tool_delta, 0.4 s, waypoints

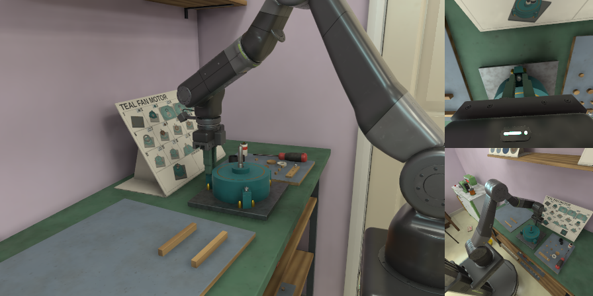R -43 328 915, 0 100 2, 42 -2 91, 15. Base. Camera 403, -1 28 96, 100 3 0

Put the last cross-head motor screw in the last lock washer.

R496507475500500500500 B500500500
